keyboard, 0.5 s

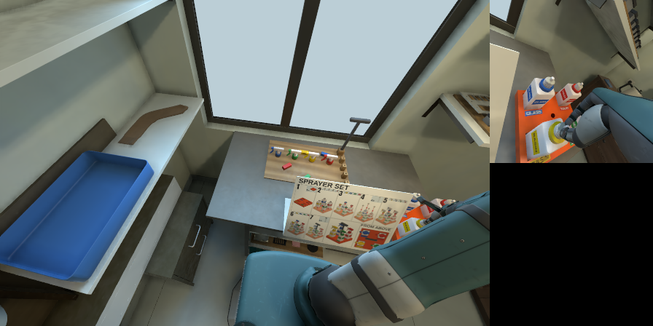R 707 686 252, 3 100 -1, 90 -2 43, 0, tips 15 35 124, 16 57 125, 7 44 63. Base. Camera 855, 0 79 61, 100 0 0

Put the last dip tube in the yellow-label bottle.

> z8 thumb -1 -14 3 index -3 16 4 middle 0 -1 7
